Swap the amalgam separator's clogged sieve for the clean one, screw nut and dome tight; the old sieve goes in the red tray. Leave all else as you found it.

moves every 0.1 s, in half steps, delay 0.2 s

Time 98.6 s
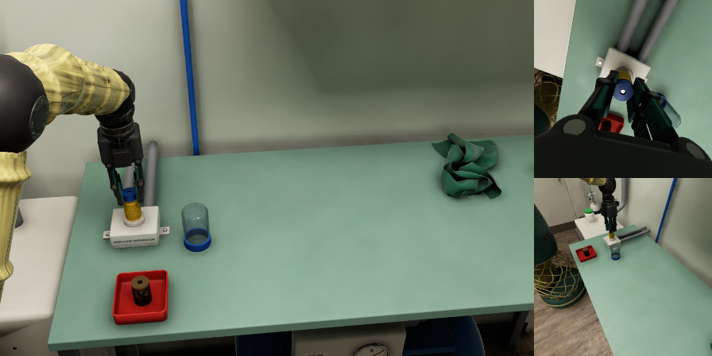C537 R428698501500600500597500523026e426584395

hold
hold
hold
R500500498500488500500e496500499
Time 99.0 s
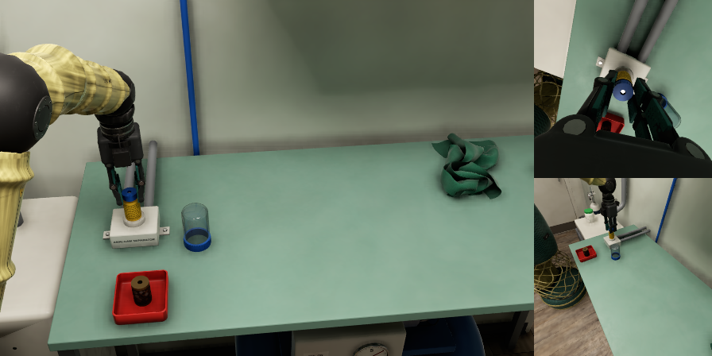C537 R427697501500600500597500523038e426584395

R500500498500456500500e506502497
R500500500500422500500
R502500500500400500500
R502502500500388500500e594530493
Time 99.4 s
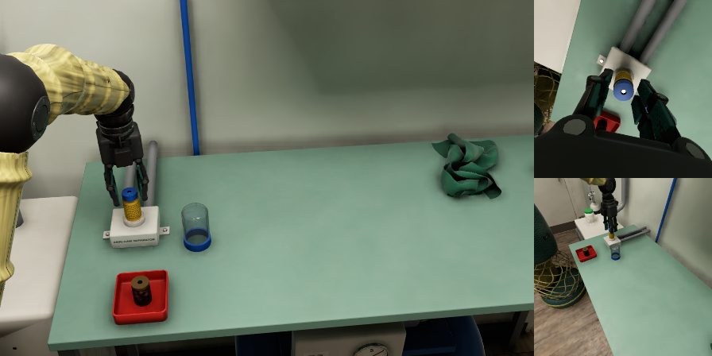C537 R427697501500600500589500545043e429585394

R498500500500384500500
R498500500500384500500e594544497
R500500500498384500500
R502500500498384500500e583552500
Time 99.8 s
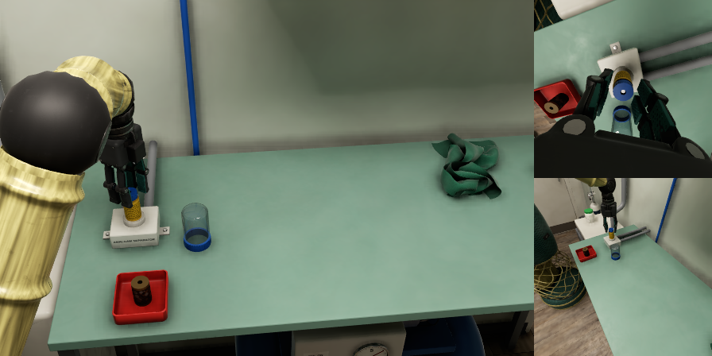C537 R427697501500600501525499597043e450592393

R498500500500384500500
R498500500500384500500e571554504
R498500500500386500500
R500502500500388500500e559554506
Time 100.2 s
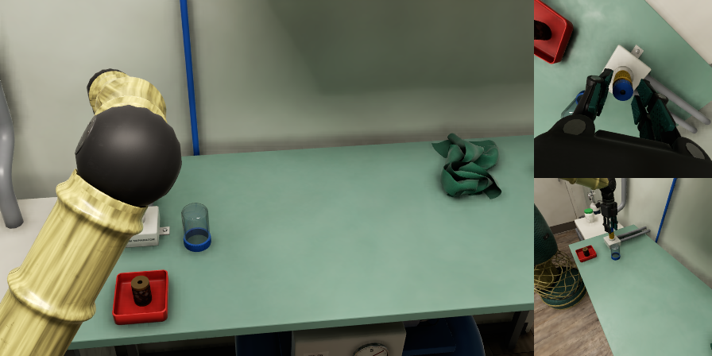C537 R428697501500600500450500586043e462600393

R500502500500390500500
R500500500498390500500e548552509
R498500500498388500500
R498502500500388500500e538550509
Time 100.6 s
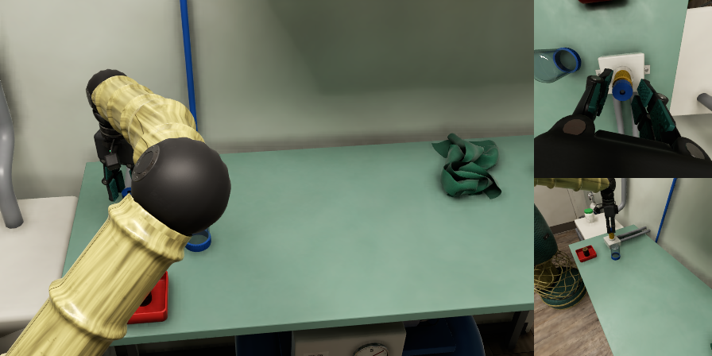C537 R428697501500600501402500518043e475612394

R498500500500392500500
R500500500500394500500e532546510
R500500500500394500500
R500502500500394500500e526544510
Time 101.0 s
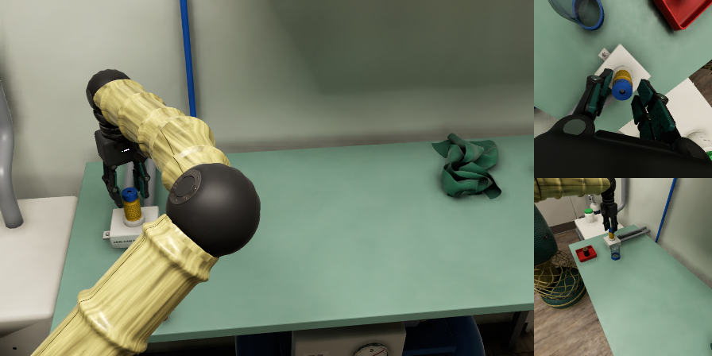C537 R427697501500600500428500431043e485625396

R498500500500394500500
R498500500500394500500e522542511
R498500500500394500500
R500502500500394500500e518540510
